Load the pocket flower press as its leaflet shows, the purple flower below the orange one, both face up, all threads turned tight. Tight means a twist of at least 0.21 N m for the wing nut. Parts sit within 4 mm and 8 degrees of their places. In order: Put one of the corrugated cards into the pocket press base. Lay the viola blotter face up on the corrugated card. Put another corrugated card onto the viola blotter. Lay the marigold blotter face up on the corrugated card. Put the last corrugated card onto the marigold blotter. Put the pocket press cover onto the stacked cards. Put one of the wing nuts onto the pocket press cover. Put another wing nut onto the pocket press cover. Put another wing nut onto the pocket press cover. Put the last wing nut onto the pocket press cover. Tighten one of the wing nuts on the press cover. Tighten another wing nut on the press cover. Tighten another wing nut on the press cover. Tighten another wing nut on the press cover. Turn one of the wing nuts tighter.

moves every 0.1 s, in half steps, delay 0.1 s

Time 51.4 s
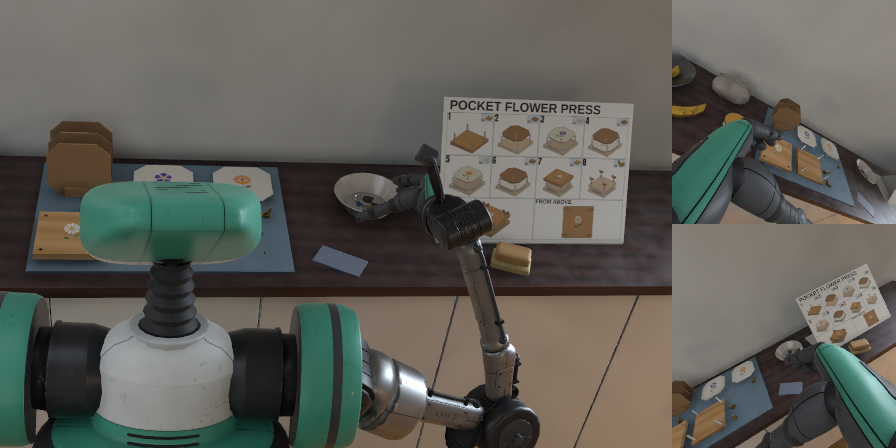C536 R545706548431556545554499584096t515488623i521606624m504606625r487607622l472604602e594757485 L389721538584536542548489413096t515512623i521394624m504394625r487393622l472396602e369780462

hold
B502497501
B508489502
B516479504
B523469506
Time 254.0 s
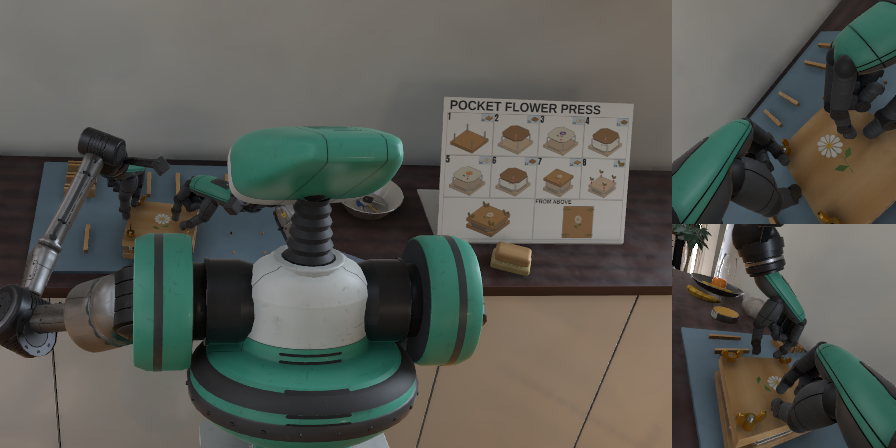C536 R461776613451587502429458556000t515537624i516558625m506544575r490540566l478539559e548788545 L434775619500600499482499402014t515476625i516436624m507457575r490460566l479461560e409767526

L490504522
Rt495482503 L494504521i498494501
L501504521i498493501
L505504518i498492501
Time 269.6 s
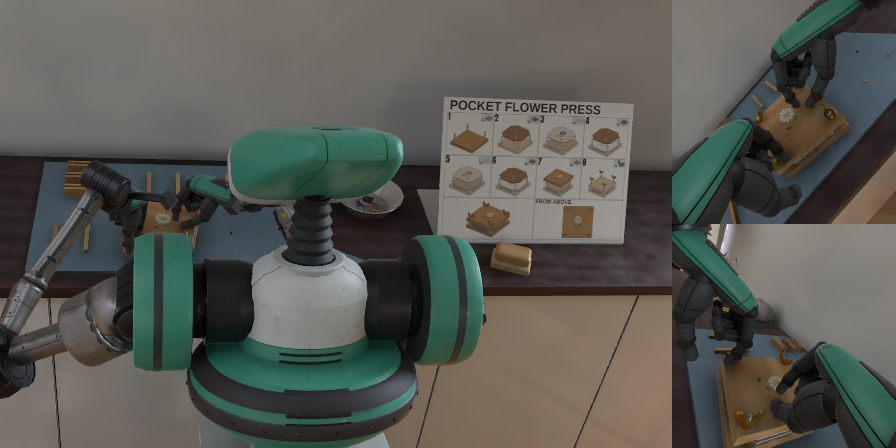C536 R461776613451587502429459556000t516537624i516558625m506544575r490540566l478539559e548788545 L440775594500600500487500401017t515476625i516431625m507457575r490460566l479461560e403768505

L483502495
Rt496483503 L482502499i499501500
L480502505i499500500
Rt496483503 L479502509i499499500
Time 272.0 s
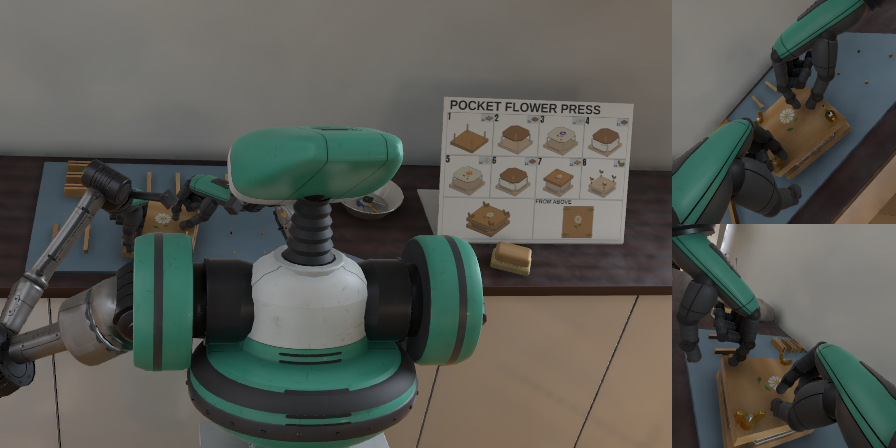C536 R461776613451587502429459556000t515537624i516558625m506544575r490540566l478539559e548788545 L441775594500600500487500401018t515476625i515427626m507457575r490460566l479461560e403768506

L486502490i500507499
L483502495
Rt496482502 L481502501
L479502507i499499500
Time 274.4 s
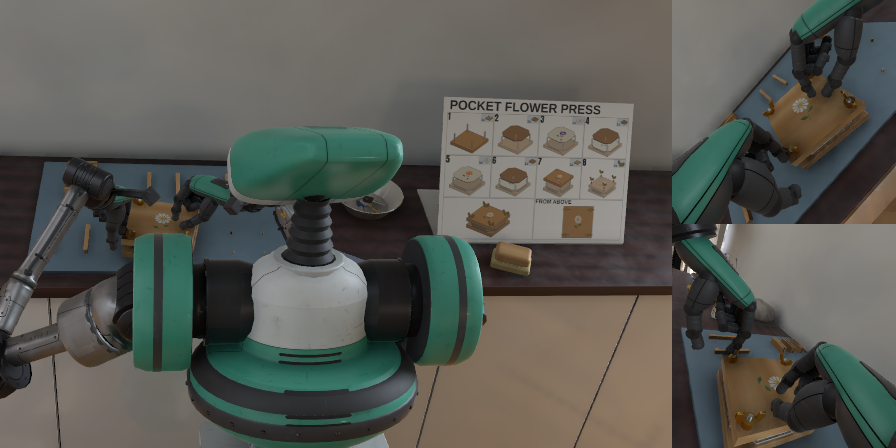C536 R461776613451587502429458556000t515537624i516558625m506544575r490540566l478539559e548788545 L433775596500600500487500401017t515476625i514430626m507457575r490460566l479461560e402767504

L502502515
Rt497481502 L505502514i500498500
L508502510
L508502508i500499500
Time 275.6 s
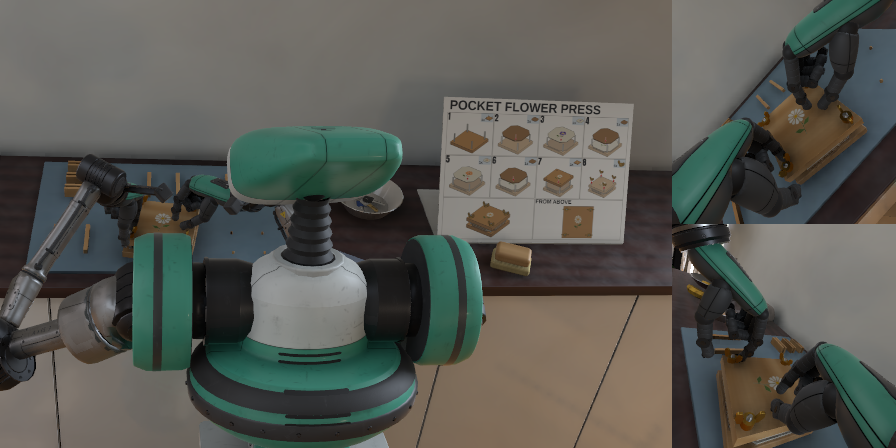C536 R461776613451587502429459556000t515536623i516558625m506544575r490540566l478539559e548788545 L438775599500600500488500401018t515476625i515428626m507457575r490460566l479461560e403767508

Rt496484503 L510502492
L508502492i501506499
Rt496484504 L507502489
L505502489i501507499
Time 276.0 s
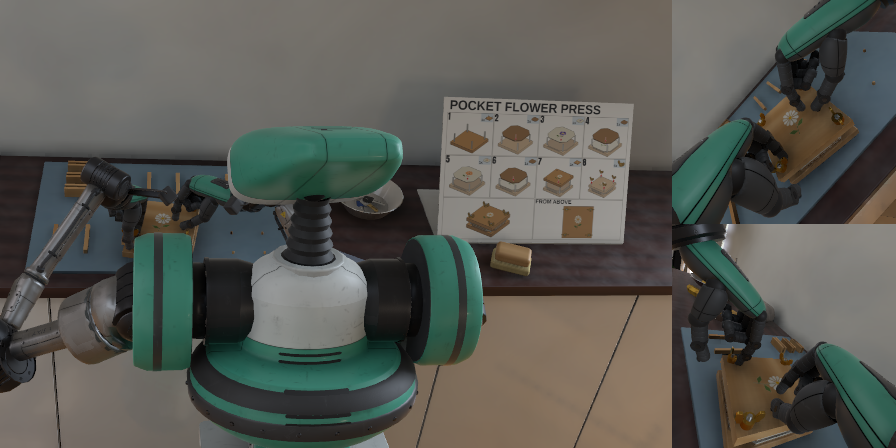C536 R461776613451587502429459556000t516536624i516558625m506544575r490540566l478539559e548788545 L440775597500600500488500401018t515476625i515428626m507457575r490460566l479461560e403768508

L501502488i500507499
L499502489i500507499
L496502491
L494502490
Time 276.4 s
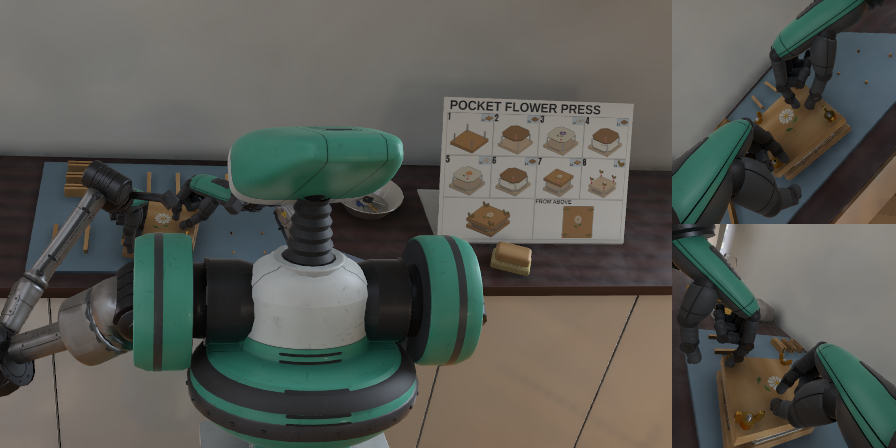C536 R461775613451587502429458556000t516537625i516558625m506544575r490540566l478539559e548788545 L441776595500600500487500401016t515476625i515432625m507457575r490460566l479461560e403768506

L492500492
Rt495482501 L489502493
L486502496i499500500
L486502498i499498500
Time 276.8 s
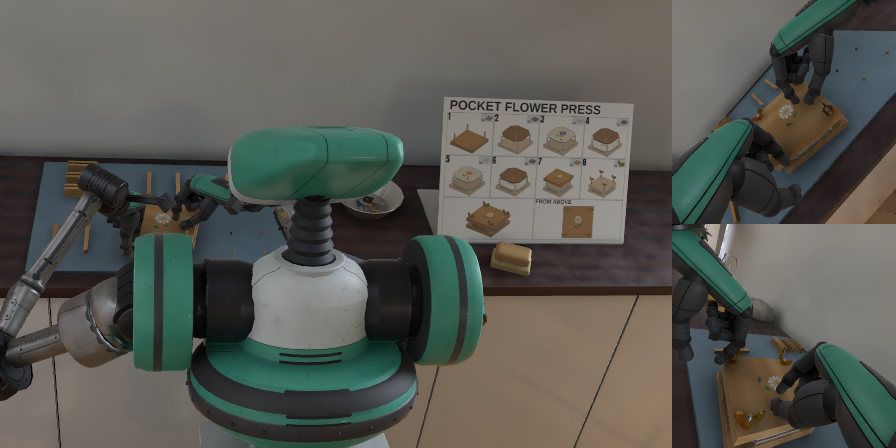C536 R461776613451587502429459556000t515537624i516558625m506544575r490540566l478539559e548788545 L439775592500600500487500401014t515476625i516436625m507457575r490460566l479461560e403768503

L485502502i499497500
L486502505i499495501
R499522502 L488502505i499495501
L490502506i499495501
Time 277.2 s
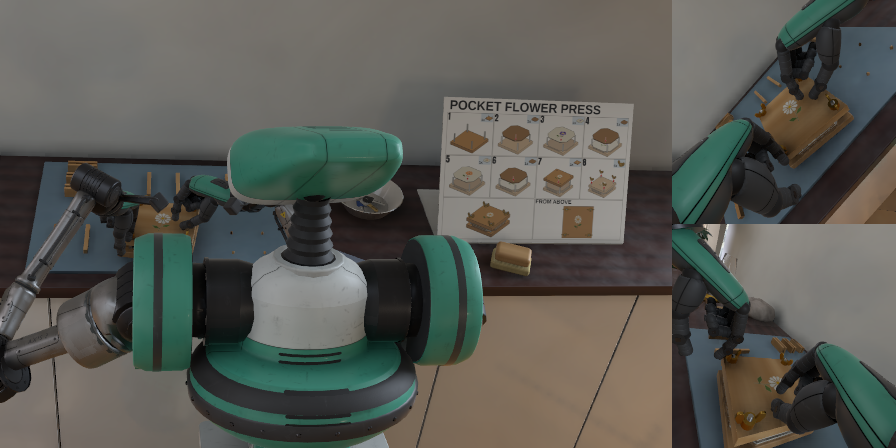C536 R461776613451587502429459556000t515536623i516558625m506544575r490540566l478539559e548788545 L437775592500600500487500401015t515475625i515433625m507456575r490460566l479461560e402767501

L490502508i500498500
L489502509
L491502510
L491502510
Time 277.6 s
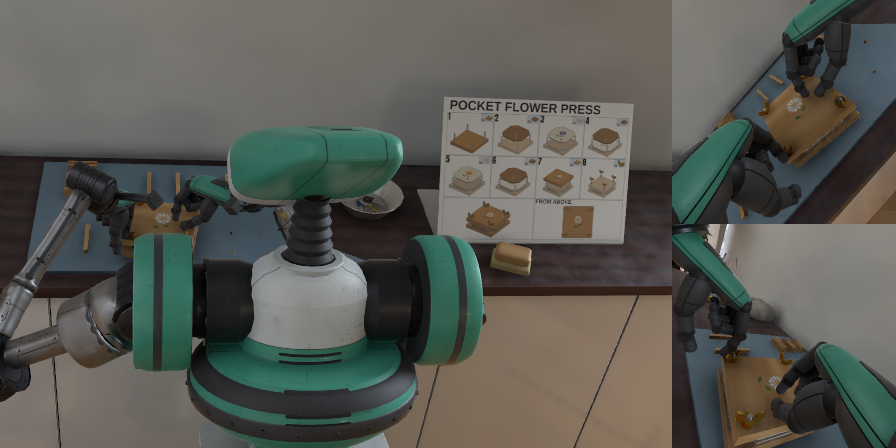C536 R461776613451587502429458556000t515537623i516558625m506544575r490540566l478539559e548788545 L435776594500600500487500401017t515475625i515431625m507456575r490460566l479461560e402767501

Rt496483503 L493502511
L492502512
L494502513
L496502514
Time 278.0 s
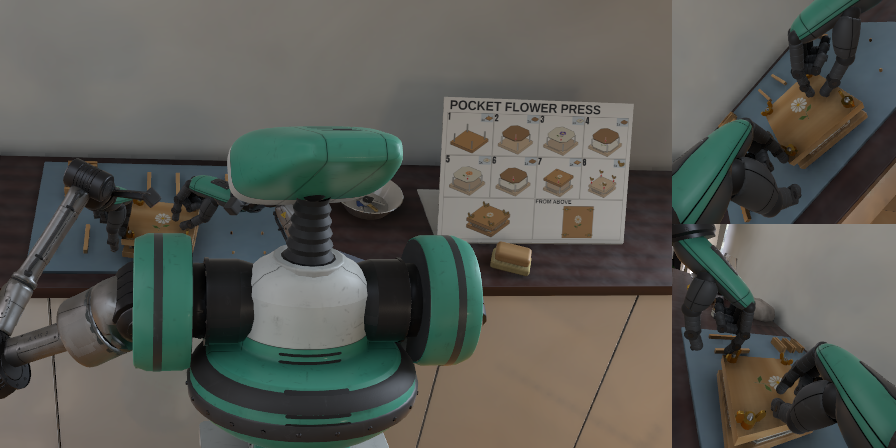C536 R461776613451587502429458556000t515537623i516558625m506544575r490540566l478539559e548788545 L433776596500600500487500401016t515475625i515431625m507456575r490460566l479461560e402767503

L498502514
L501502513
L503502511
L505502512
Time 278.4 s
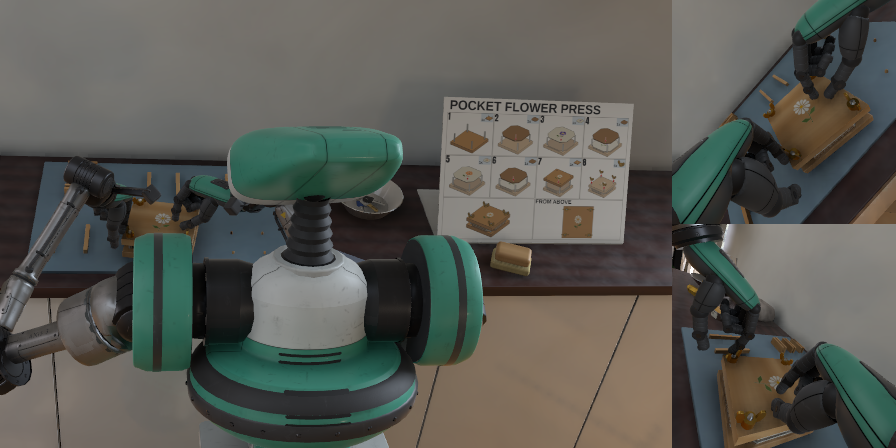C536 R461776613451587502429458556000t515537623i516558625m506544575r490540566l478539559e548788545 L433776598500600500487500401015t515475625i515433625m507457575r490460566l479461560e402767505

Rt496483504 L509502511
L512502509i500496501
L513502506
L514504504i500496501
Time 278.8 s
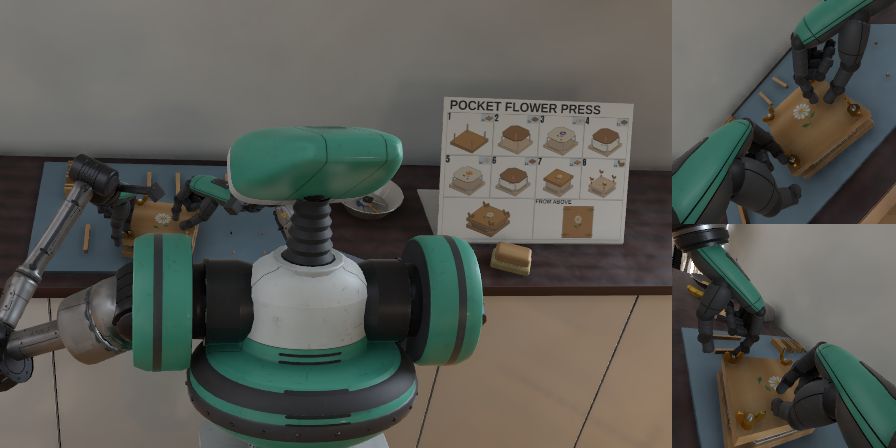C536 R461775613451587502429458556000t515537625i516558625m506544575r490540566l478539559e548788545 L435775599500600500488500401016t515475625i515432625m507457575r490460566l479461560e403767507

Rt497482502 L499502502500500500500
L495502503i501498500
Rt496481502
Li500501500
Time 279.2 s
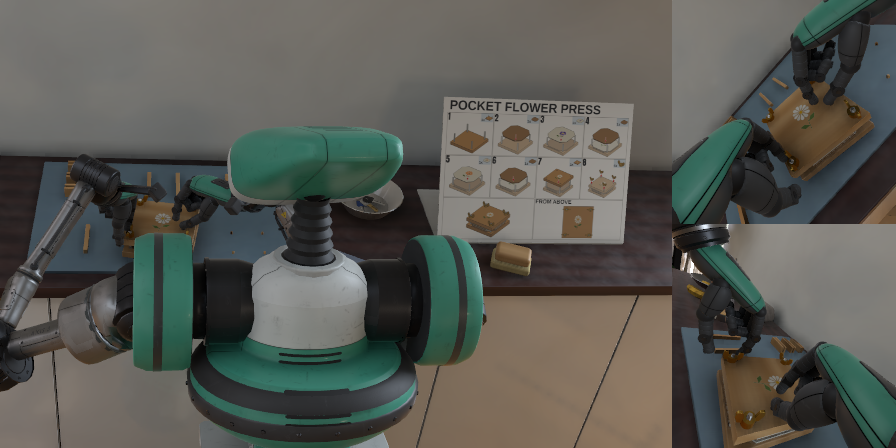C536 R461776613451587502429458556000t516537624i516558625m506544575r490540566l478539559e548788545 L435775599500600500488500401017t515476625i515429626m507457575r490460566l479461560e403767507

Li500502500
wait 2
L497496503498502499500i500502499
L495484505t500499499i500503499
Rt495480502 L495476505501496498500t500499500
L497478503501486498500t500499500i500501500
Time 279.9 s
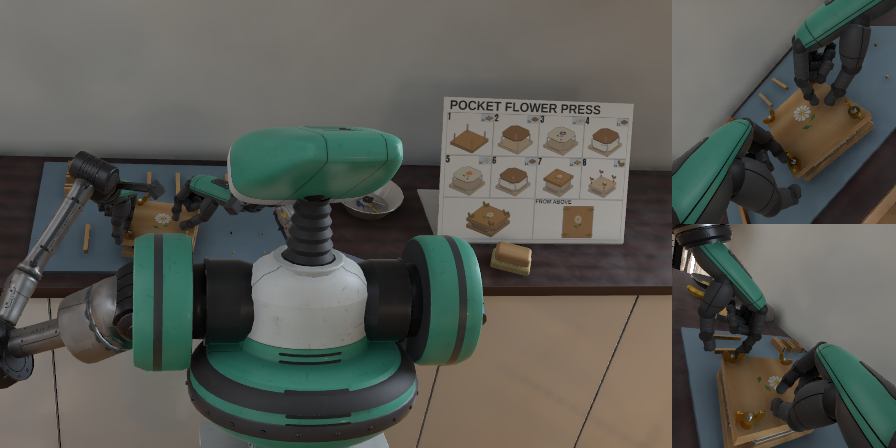C536 R461776613451587502429458556000t516537624i516558625m506544575r490540566l478539559e548788545 L434774600500600499487499401016t515475625i515432625m507457575r490460566l479461560e402766508

L501484504500476500500
R499520502t495481503 L505492505500468500500
L505498505500464500500
L505500505500462500500
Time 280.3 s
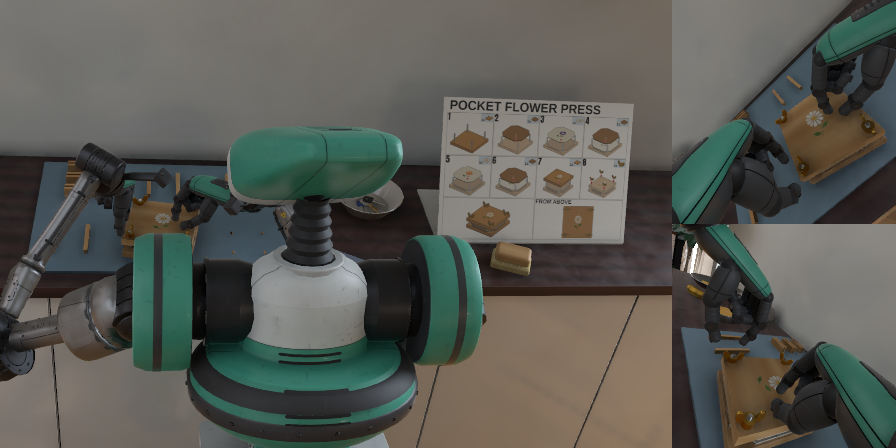C536 R461776613451587502429459556000t515537623i516558625m506544575r490540566l478539559e548788545 L435770600501600500503500400015t515474625i515432625m507457575r490460566l479461560e402765511

R499522502 L505500505499462502500
L505500505499464502500
L505500505500464500500
L505500505500464500500
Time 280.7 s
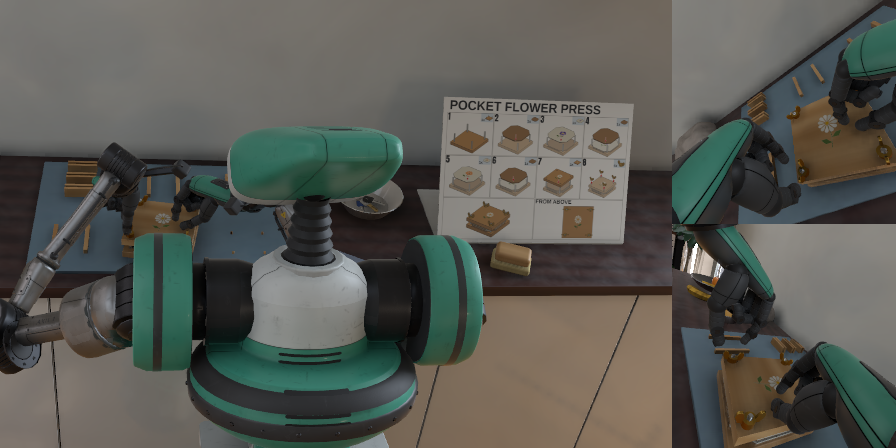C536 R461776613451587502429458556000t515537623i516558625m506544575r490540566l478539559e548788545 L436770601500600500534500406015t515474625i515432625m507457575r490460566l479461560e405767518

L505500505500464500500
L505500505498466499500e511496534
L505500505498470499500e504488530
Rt495481504 L503500505499478502500e501486521
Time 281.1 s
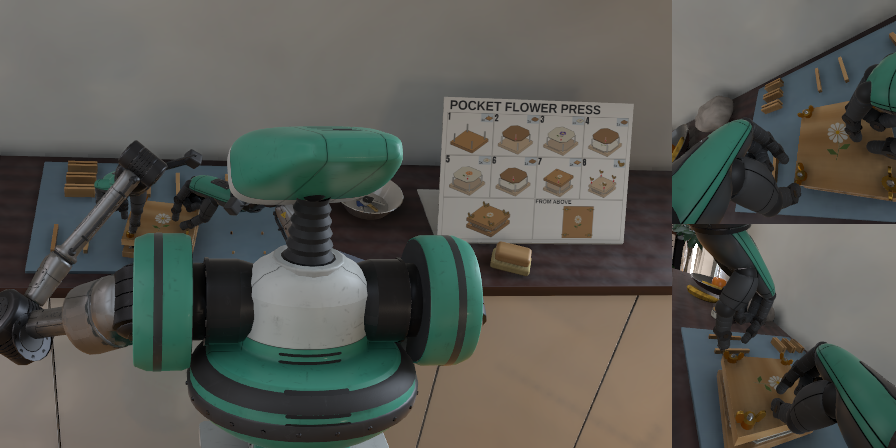C536 R461776613451587502429458556000t515537623i516558625m506544575r490540566l478539559e548788545 L437770601501600500555499417015t515474625i515432625m507457575r490460566l479461560e408767523

L501500504499486502500
hold
hold
hold
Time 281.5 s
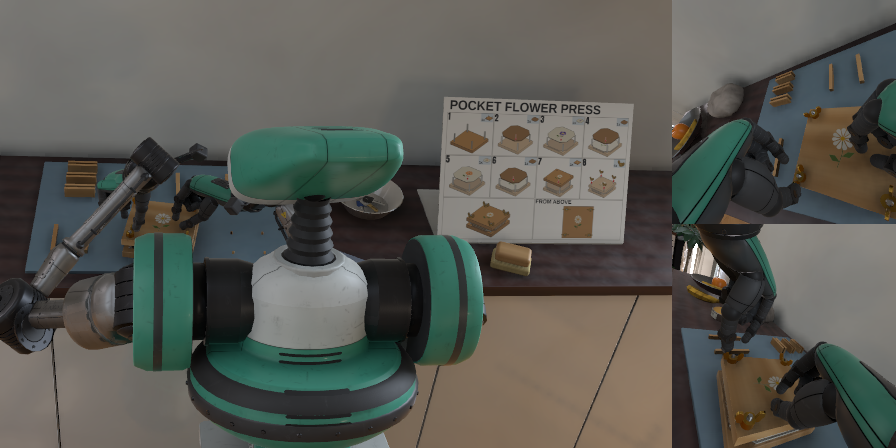C536 R461775613451587502429458556000t515537625i516558625m506544575r490540566l478539559e548788545 L438769602500600500565500424015t515474625i515432625m507457575r490460566l479461560e408765527

R497522503
hold
L498504501
Rt496481501 L496504501
hold
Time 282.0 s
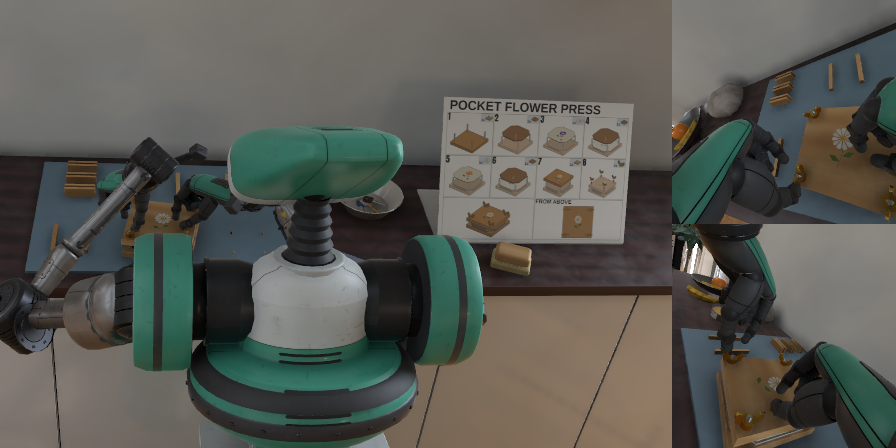C536 R461775613451587502429458556000t515537625i516558625m506544575r490540566l478539559e548788545 L437770602500600499565500424015t515474625i515432625m507457575r490460566l479461560e408766526

hold
hold
L499504502t500499500i500499500
L501516504t500495500i500504500e488490492
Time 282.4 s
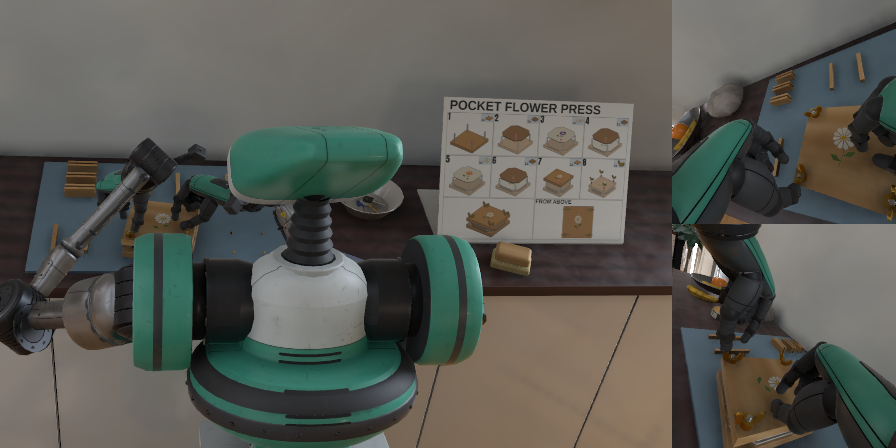C536 R461776613451587502429459556000t515536624i516558625m506544575r490540566l478539559e548788545 L437770602500600499565500424015t515474625i515432625m507457575r490460566l479461560e408766526

L501528504i500504500e481484486
Rt495482503 L501530502e488492484
L501526502501504498500t500496499i500503499m500500499e494500484
Rt495483503 L499516502501516498500t501487496i502511497m500500497r500500498l500500498
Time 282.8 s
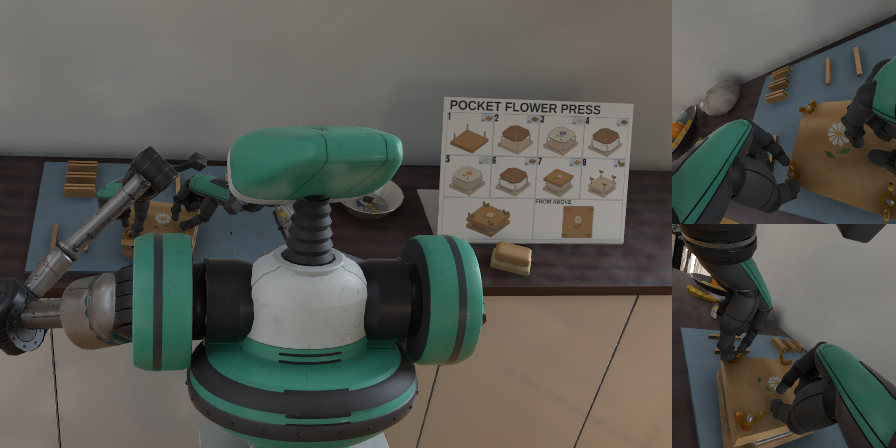C536 R461776613451587502429459556000t515536624i516558625m506544575r490540566l478539559e548788545 L438775602500600499564500423008t515470625i516436625m507457575r490460566l479461560e405764524

L498506501500528500500t500496500i500503501m499500500r499500500l500501500
L498502501500534500500t499502501i499497501m500500501r500500501
Rt496483503 L498502501498534499500t500492497i501507497m500500499r500500499l500500499
R499522502 L498504501498534499500t501481492i503518492m500500497r500500497l501500497
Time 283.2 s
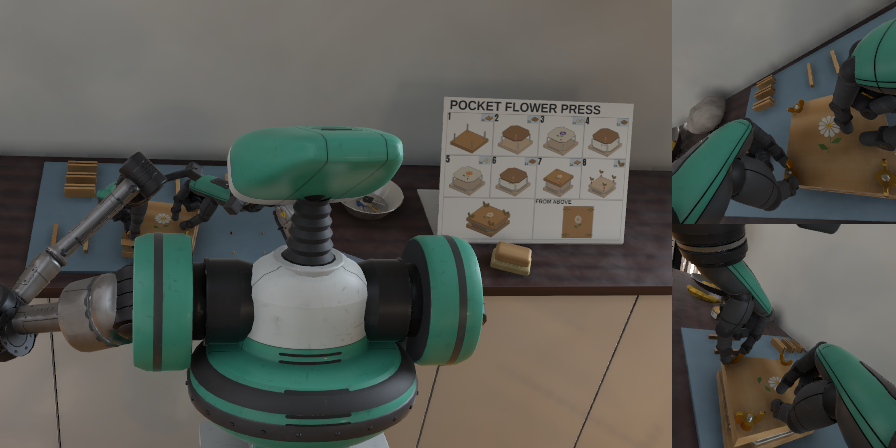C536 R461776613451587502429458556000t515536624i516558625m506544575r490540566l478539559e548788545 L438776602500600499545499410003t516466624i516439625m506456573r490460566l478461559e402761518

L498502501501536498500t502476490i504523490l501499497
L499502502501536498500m500500497r500500497l501499497
L499502504500536500500i504522490m500500497r500500497
L499504504500536500500i504522490m500500497l500500498
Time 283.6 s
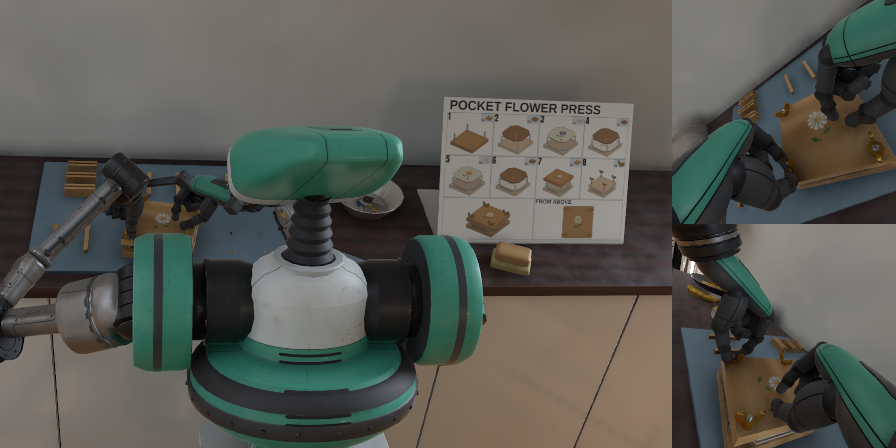C536 R461776613451587502429458556000t515537624i516558625m506544575r490540566l478539559e548788545 L437776602500600499519499402000t517463623i517441624m506456569r490460561l479460555e398758512

L499504502501536498500m500500497r500500497l500500498
L499506502499536498500t501482492m500500497l500499498
L499508502498536499500
L499508502500536500500m500500497r500499498l500499498
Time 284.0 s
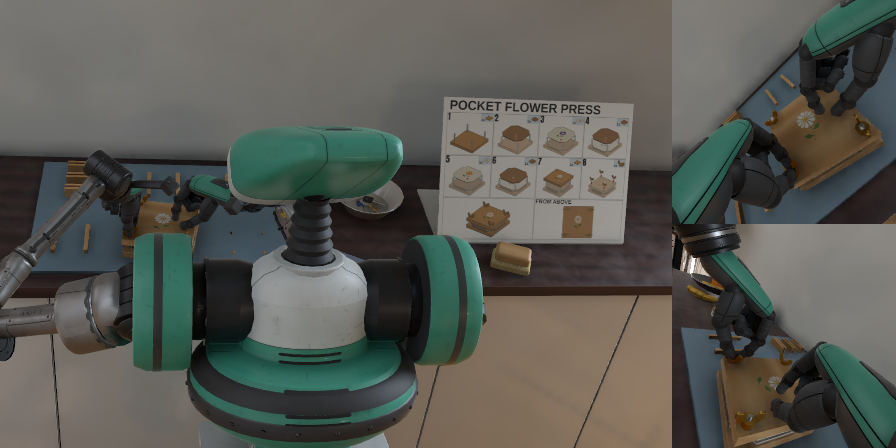C536 R461776613451587502429458556000t515537624i516558625m506544575r490540566l478539559e548788545 L437775602500600500496500400000t518458622i520443623m506456566r490460559l479460553e397756509

L501508502501534498500
L501508502499520498500
L499508502498508499500i500519491m500499499r499499499l500499499
hold
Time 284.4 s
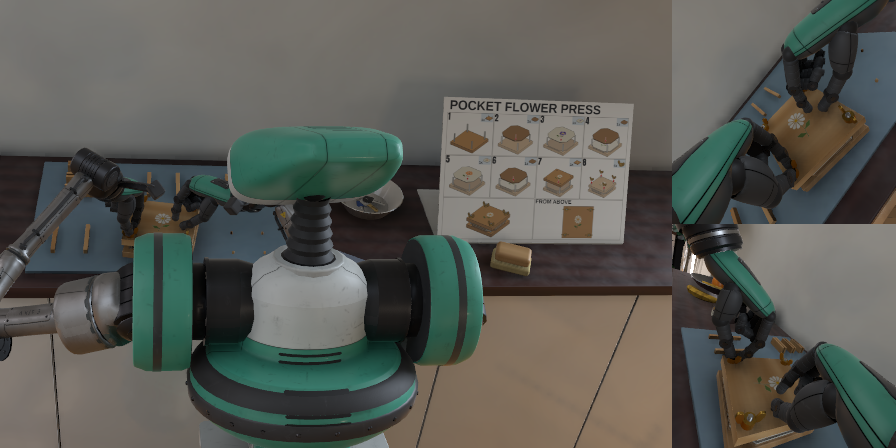C536 R461776613451587502429458556000t515537624i516558625m506544575r490540566l478539559e548788545 L437775602500600500478500403000t518458622i520443623m506456564r490459557l478459551e396754508

L502508501
L504506499501498498500t501487494i493516492r500499499
L506506500501486498500t501496498i494507497r501500500
L506506500500472500500t502501500i500498500r500501500
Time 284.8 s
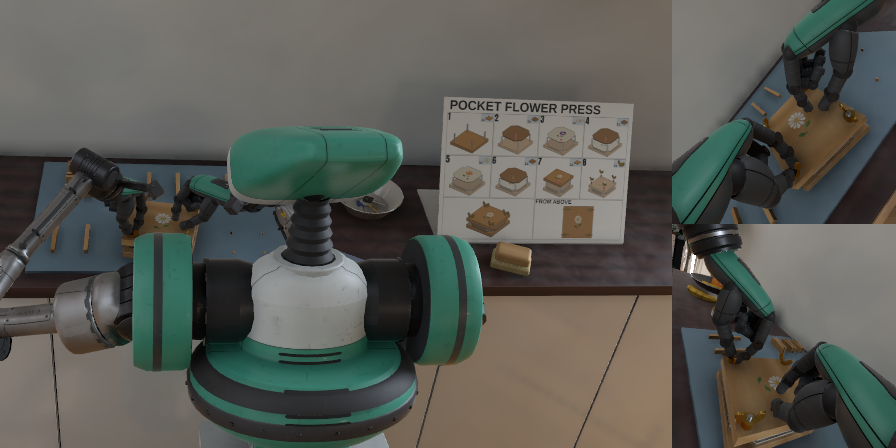C536 R461776613451587502429459556000t515537624i516558625m506544575r490540566l478539559e548788545 L437775602500600500481500402000t514457621i523446623m506455563r490458556l478458551e396754507

L502504501498464499500t503502501i502497501
L502500501498466499500t504500500i502499500
L501494502500478500500t504500500i501500500
L501486502t502509501i499493501m500501503r500500503l500501501
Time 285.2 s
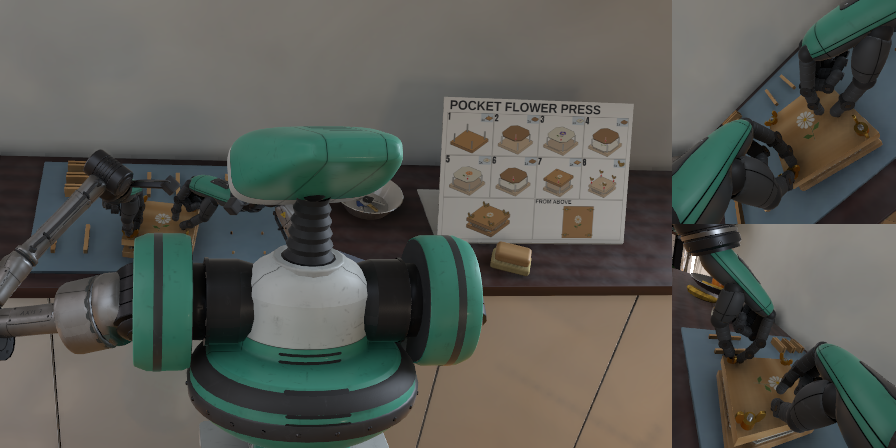C536 R461776613451587502429459556000t515537624i516558625m506544575r490540566l478539559e548788545 L438775602500600499502499400000t516459621i526444623m506455563r490459556l478458551e397756509

L499476504t500515502i497489502m500501505r500500504l500500503
L499472504t499513502i494489502m500500506r500501503l500501503
L498482501t499508502i494494501m500500506r500501505l501503504
Lt499504501m500500505l501502504
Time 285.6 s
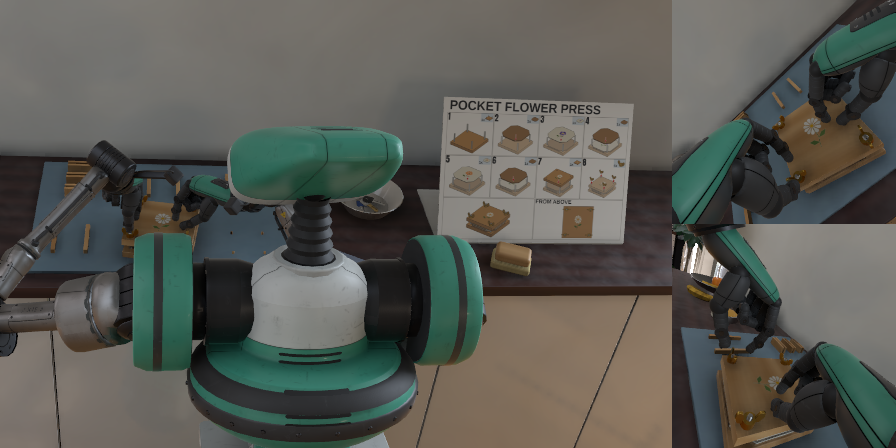C536 R461776613451587502429459556000t515537624i516558625m506544575r490540566l478539559e548788545 L438770602500600500503500400012t516472623i521433625m506456569r490460560l478459554e397755512

Li496500500m500500504r500500504l501500502
Li497500500l501500502
Lt499500500i497501500r500500502l500500503
L498498501498506499500t500496499i499502499l500500502
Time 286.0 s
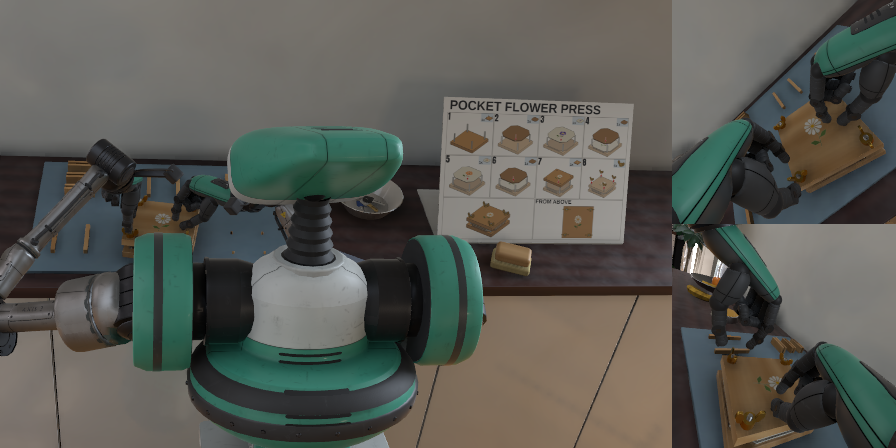C536 R461776613451587502429459556000t515537624i516558625m506544575r490540566l478539559e548788545 L438769602500600500503500400016t515475624i516432625m506456574r490460565l479461557e397755512

L498496501498512499500t499500500i499500500m500500501l500500502
L497498503500520500500
L499502504500528500500t500501501
L499502502500534500500
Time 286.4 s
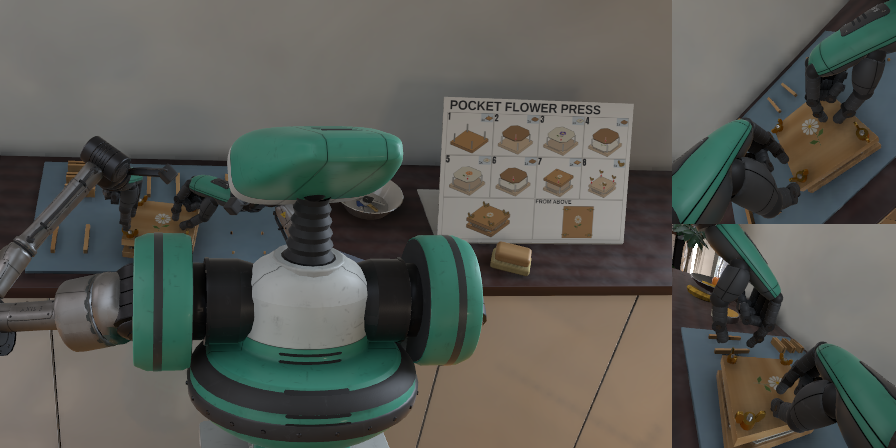C536 R461776613451587502429458556000t515537624i516558625m506544575r490540566l478539559e548788545 L437769602500600499492499400015t515474624i515432625m506456574r490460566l479461560e396754511

L499502502500536500500
L499504502501536498500
L499506502499534498500
L499504502498534499500
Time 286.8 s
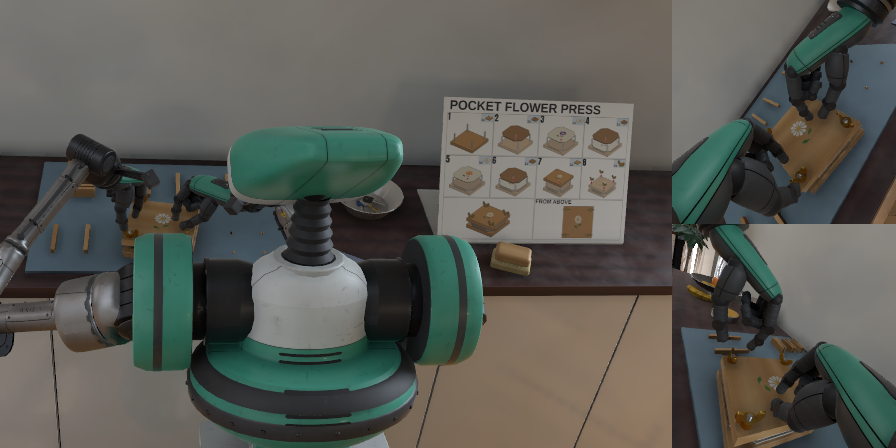C536 R461776613451587502429458556000t515537624i516558625m506544575r490540566l478539559e548788545 L438769602500600500466500406015t515474625i515432626m506456574r490460566l479461560e396754510

L499502504500536500500
L499504504500536500500
L499504502500534500500
L499502502498532499500
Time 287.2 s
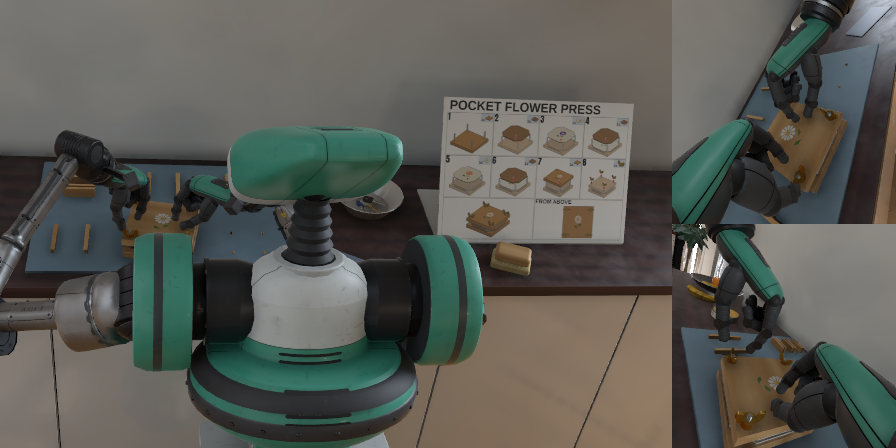C536 R461776613451587502429459556000t515537624i516558625m506544575r490540566l478539559e548788545 L438769602500600500440500420015t515474625i515432626m506456574r490460566l479461560e397755512

L499502502498532499500
L499502504500526500500
L499504502500518500500
hold
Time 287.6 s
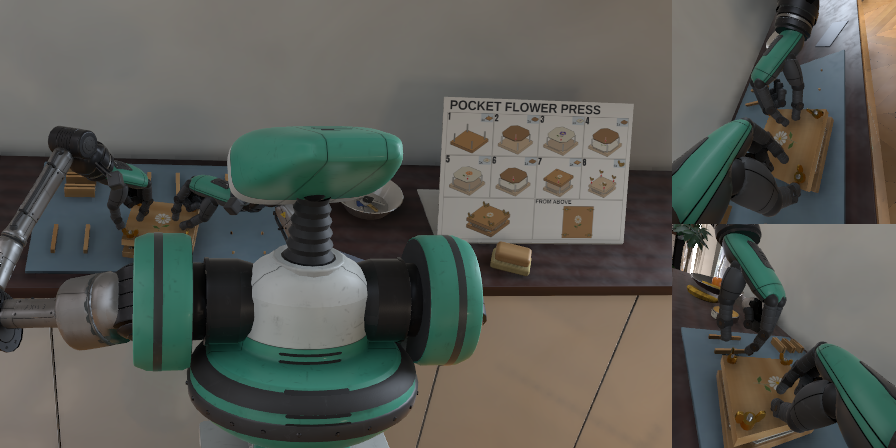C536 R461776613451587502429459556000t515537624i516558625m506544575r490540566l478539559e548788545 L438769602500600500426500433015t515474625i515432626m506456574r490460566l479461560e398756516

L498502501
hold
hold
L499514502t500496500i500503500
Rt495482502 L499526502t500496499i500503499
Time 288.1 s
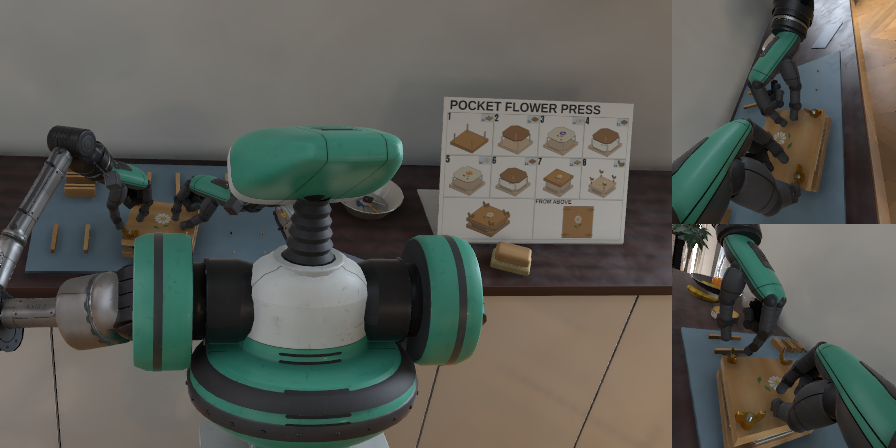C536 R461776613451587502429459556000t515537624i516558625m506544575r490540566l478539559e548788545 L438770602500600500425500433014t515474625i515432626m506456574r490460566l479461560e398756516

L498530501t501487497i501512497m500500498r500499498l500500498
L498526501500504500500t500496500i500504500m499500500r500500501l501500500
L499516502500516500500m500500501r500500501
L499506502499528498500t499501501i499495501m500500501l500500501
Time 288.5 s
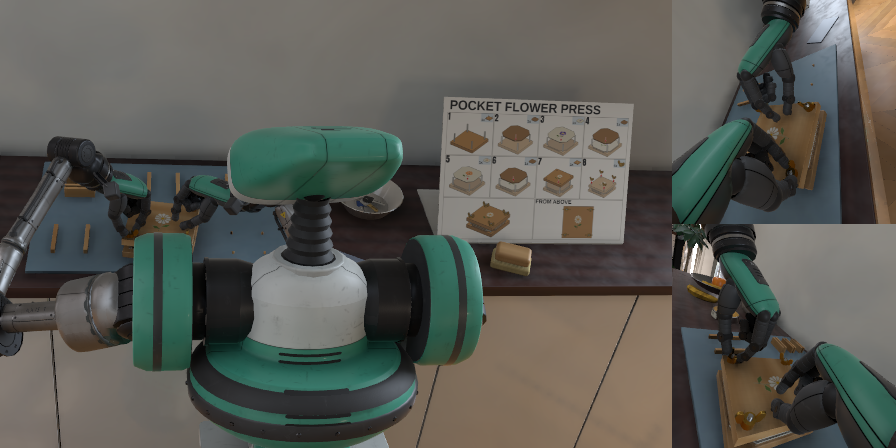C536 R461776613451587502429459556000t515536623i516558625m506544575r490540566l478539559e548788545 L437775602500600500424500435003t515466624i516439625m506456574r490460566l479461559e398757514

L499502504499534498500t500496499i500505499
L499502504500536500500t502485495i503516495m500500497r500500497l500500498
Rt496483503 L499500504500536500500t502477491i504523491
L499500502498534499500t500486495i502513495m500500497r500500497l501499497
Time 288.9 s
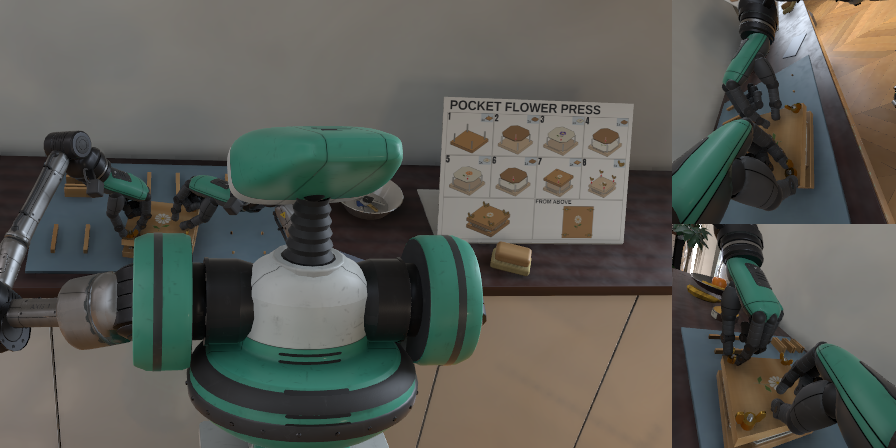C536 R461776613451587502429459556000t515536623i516558625m506544575r490540566l478539559e548788545 L437775602501600500408500460000t516464623i516441624m506456572r490460564l479461558e401758521

L499502502498534499500t499491497i501508497m500500497r500500497l501499497
L499504502499536502500t500496498i501505498m500500497r500500497
L499504502499536502500t499493497i501508497m500500497r500500497l500500498
L499504504498536499500t499490496i502510496m500500497r500500497l500500498
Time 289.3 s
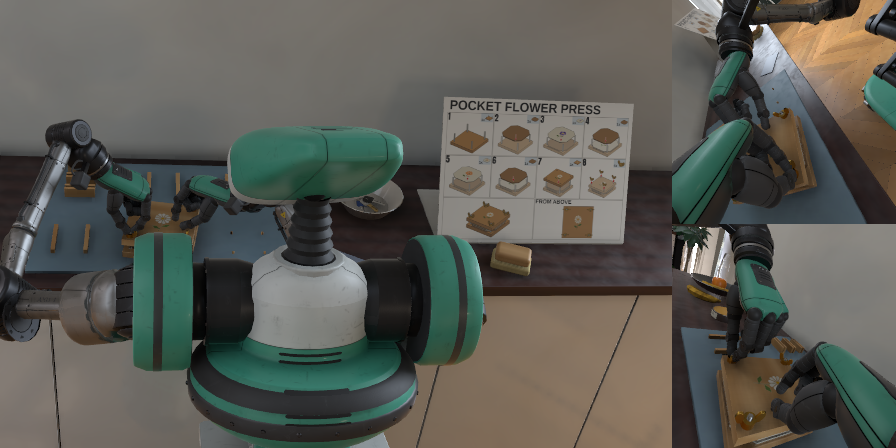C536 R461776613451587502429459556000t515536623i516558625m506544575r490540566l478539559e548788545 L438775603500600500401500485000t519459622i517445623m506456568r490460561l479460555e403758527

L499504502498536499500t499489495i502512495m500500497l500500498e507488529
Rt495483504 L499504502498536499500t498487494i502514494m500500497r500499497l500499498e500478523
L498504499498536499500t498485493i503515493m500500497l500499498e500474523
L498504499498534499500t497486494i503514494l500499498e501478519
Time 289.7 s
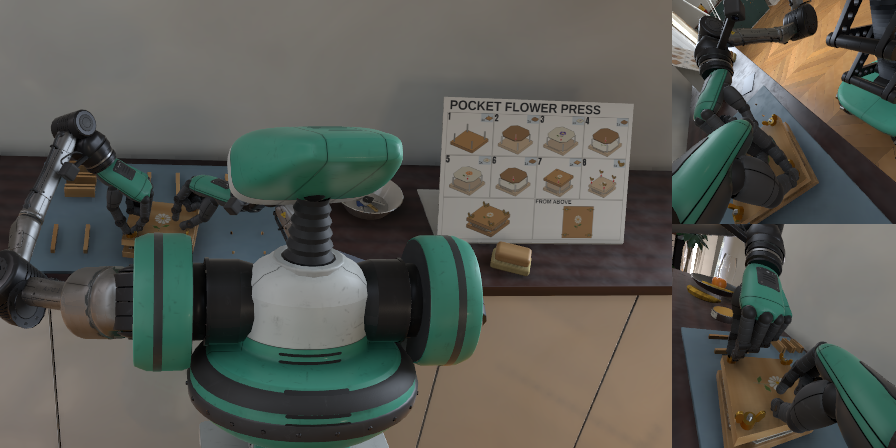C536 R461776613451587502429458556000t515537624i516558625m506544575r490540566l478539559e548788545 L438775603501600500400501508000t522459622i516446623m507456565r490459558l478459553e404755532

L498504499499520502500t496487494m500499498r500499499
Rt495483502 L499504498499508502500t495488495i502513495l500499499
L497506497
L497506497498500499500t495489496i502511496r499498499
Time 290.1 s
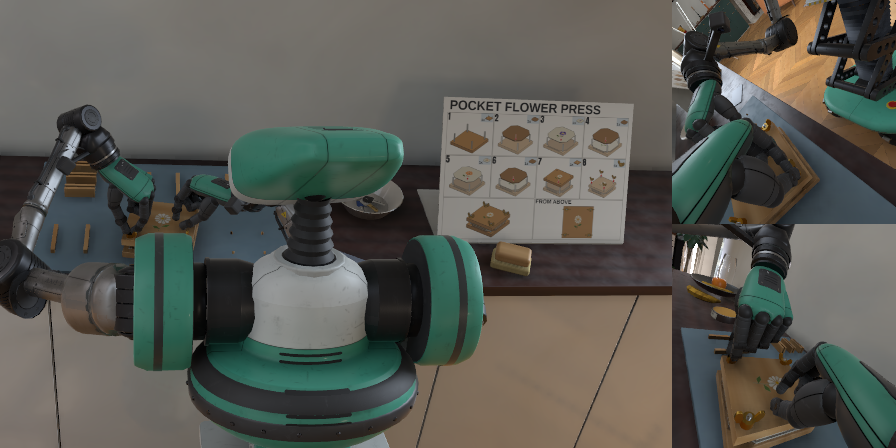C536 R461775613451587502429458556000t516537625i516558625m506544575r490540566l478539559e548788545 L438775603500600500402500521000t523459622i517446623m507455563r490458556l478458551e405752535

Rt494482502 L496506499498502499500t495491496i502508496
L496506499498514501500t494493497i501507497e500490508
L497506497498528501500t494494498i501506498e502480515
L497506497498536499500e505476520
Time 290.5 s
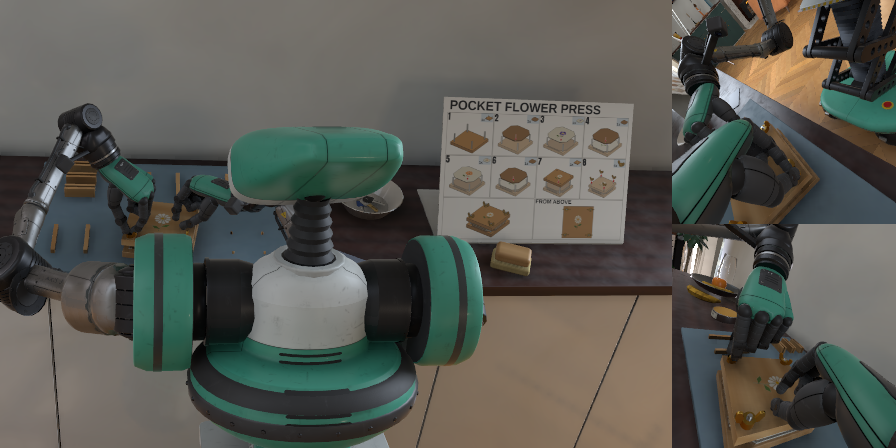C536 R461776613451587501429459556000t516537624i516558625m506544575r490540566l478539559e548788545 L438775603500600500405501530000t523458622i517446623m507455563r490457556l478458551e405750537

Rt494481501 L497506497498536499500t494494497i501507497e505476520
L497506497498536501500t493494497i501506497e505478520
L495506496498538501500t493496498i501505498e505478520
L495506496498538501500t493493497i501507497e505474518
